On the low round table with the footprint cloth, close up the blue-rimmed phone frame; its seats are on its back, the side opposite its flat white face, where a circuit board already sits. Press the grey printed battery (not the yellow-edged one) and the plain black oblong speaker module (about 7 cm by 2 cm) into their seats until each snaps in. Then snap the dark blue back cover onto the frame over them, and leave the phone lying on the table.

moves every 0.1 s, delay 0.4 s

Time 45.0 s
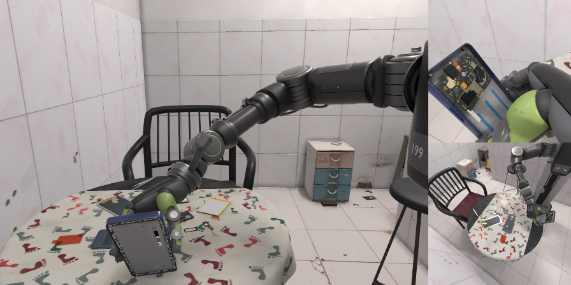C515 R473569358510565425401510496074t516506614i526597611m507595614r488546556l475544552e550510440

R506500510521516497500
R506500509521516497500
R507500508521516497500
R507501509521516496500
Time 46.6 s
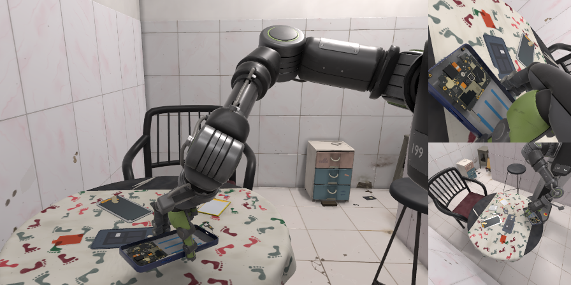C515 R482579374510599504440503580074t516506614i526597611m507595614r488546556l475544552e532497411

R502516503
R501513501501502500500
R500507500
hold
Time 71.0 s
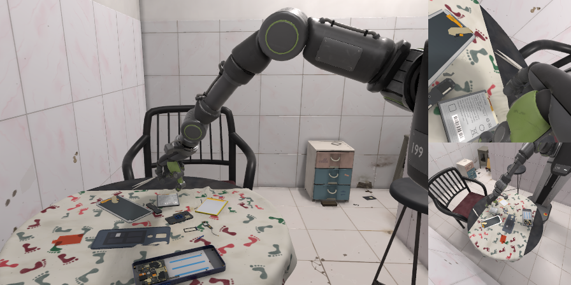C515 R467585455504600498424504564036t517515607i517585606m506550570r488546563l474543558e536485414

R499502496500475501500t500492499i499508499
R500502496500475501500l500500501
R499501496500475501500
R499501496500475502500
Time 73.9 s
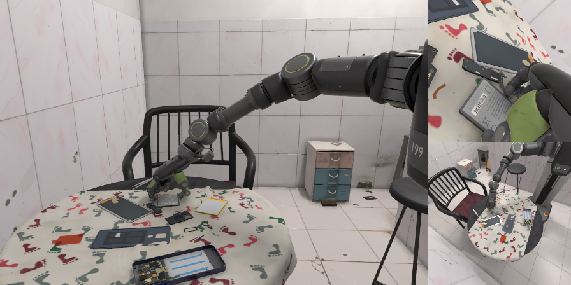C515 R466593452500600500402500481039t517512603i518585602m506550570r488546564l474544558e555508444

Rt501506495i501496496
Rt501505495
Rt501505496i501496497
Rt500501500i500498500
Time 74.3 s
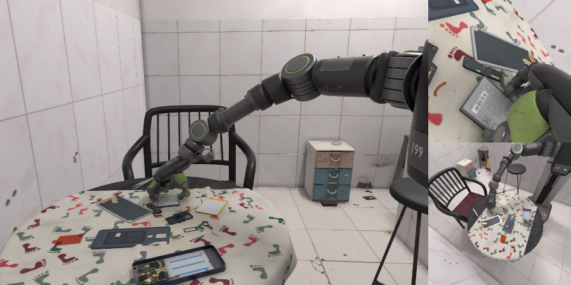C515 R466593452500600500402500481038t518514603i518586602m506550570r488546564l474544558e555509444

Rt500504499i500496499m500500498r500500498l500500498
Rt500501499i500499499m500500501r500500501l500499500
Rt500502499i500500499m500500501r500500501l500499500
Rt500499499i500501500m500500501r500500501l500500501
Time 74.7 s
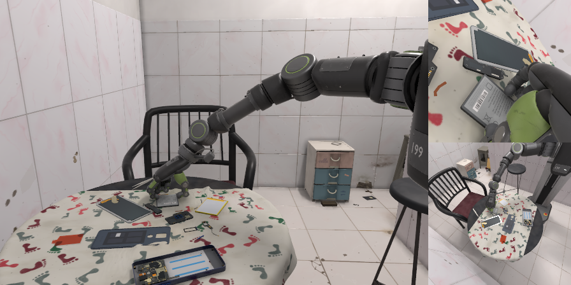C515 R466593452500600500402500481029t519520598i519580598m506550570r488546563l474544557e555509444

Rt500499500
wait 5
R501497499
R501495499
R500492499
R501491499
R501493499
hold
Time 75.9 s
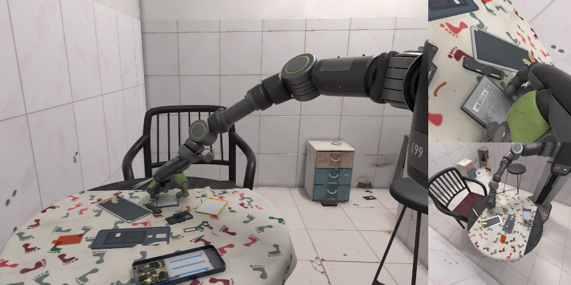C515 R466593452500600500402500481029t519520598i519581597m506550571r488546564l474544558e555508445

hold
hold
R499499499t499495504i499505504
R499500499
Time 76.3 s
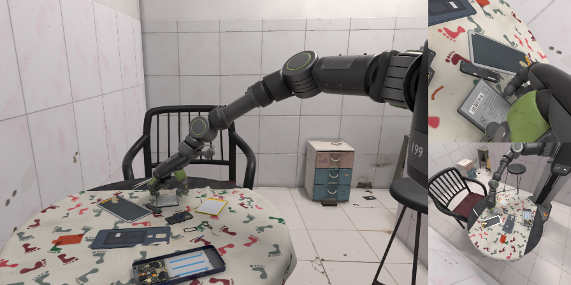C515 R466590452500600500402500481029t519520598i519581597m506550571r488546564l474544558e556507445

R499501499t499495504
R500501499
hold
hold
R501502499
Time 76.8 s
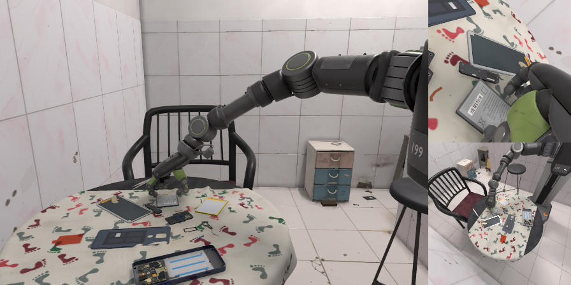C515 R465591452500600500402500481036t518516601i518585601m506550571r488546564l474544558e555507445

R501504499
R501505499
R500504500
R500503500
hold
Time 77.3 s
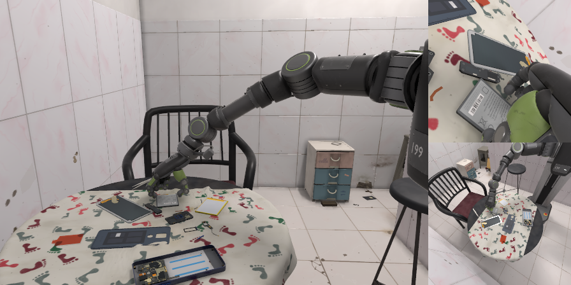C515 R465591452500600500402500481037t517514602i518586601m506550571r488546564l474544558e555508444

R501500498
Rt501503497i501497497
R501500499t501505496i501495496
Rt501505496
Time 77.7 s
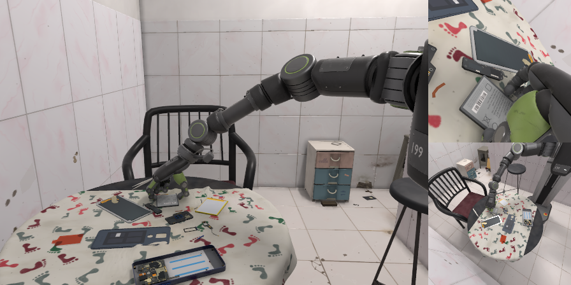C515 R465593452500600500402500481038t517514602i518586601m506550571r488546564l474544558e554509444

Rt500502501i500497501
R500499499t500504501i500494502m500500498r500500498l500500498
Rt500506500i500492501m500500497
R501500499t500508499i500492500r500500498l501500498
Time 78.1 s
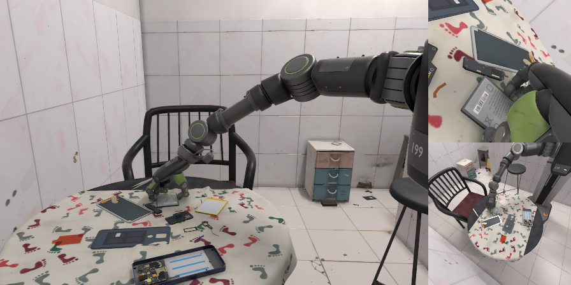C515 R465594452500600500402500481036t518516600i519585599m506550571r488546564l474544558e554509444

Ri501492499m500500497r500500498l501500498
R501501500r500500498
Rm500500497r500500498l500500498
Rr500500498l500500498
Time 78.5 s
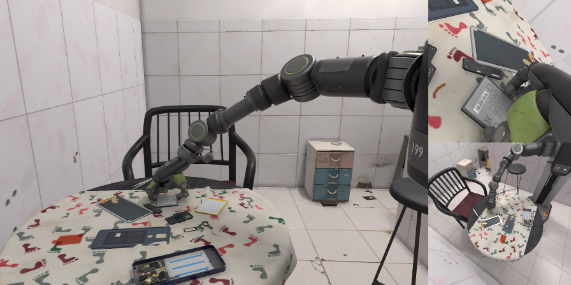C515 R465593452500600500402500481035t518516601i518585600m506550568r488546562l474544556e554509444

hold
Rm500500498r500500498l500500498
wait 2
R501499499m500500498r500500498l500501499
R501497499
R501495500
R501493500
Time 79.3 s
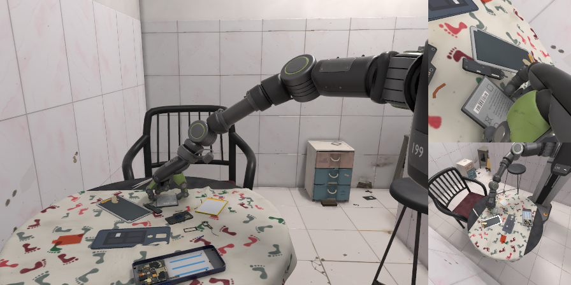C515 R465593452500600500402500481035t518516601i518585600m506550563r488546558l475544552e554509444

R501491499
R500490499
hold
R500496499
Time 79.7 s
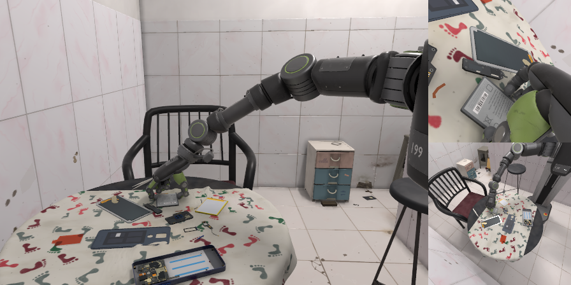C515 R465592452500600500402500481035t518516601i518585600m506550562r488546556l474545552e555508444

hold
hold
hold
R501498499503500500500
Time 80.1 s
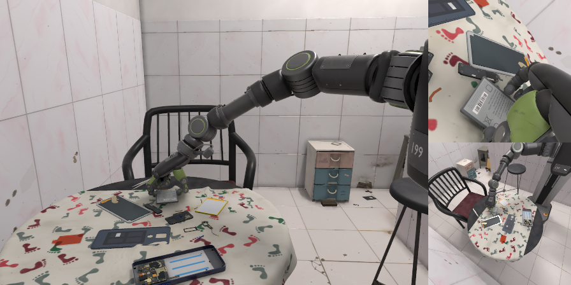C515 R465590452500600500402500481035t518516601i519585600m506550562r488546556l474545552e555507445

R501497499506500501500
R500497498509500502500
R501497497509500502500
R501497497509500501500
R501497498508500501500
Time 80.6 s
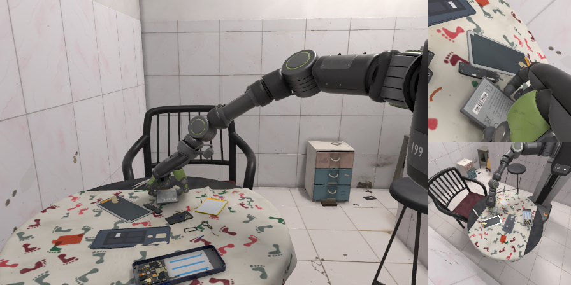C515 R465590452500600503402500481035t518516601i519585600m506550562r488546556l474545552e555505444

R500497499505500501500
hold
hold
hold
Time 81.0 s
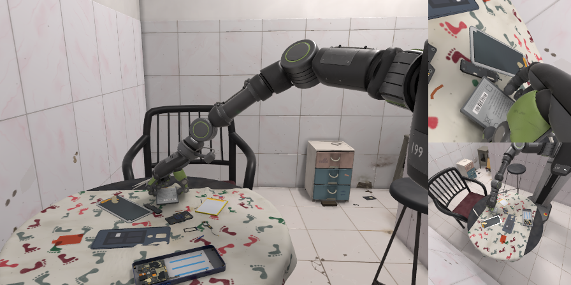C515 R465589451497599515402500481035t518516601i519585600m506550562r488546556l474545552e553499442

R500499501500500501500
R499499502499500502500
R499499503499500502500
R498499504498500502500
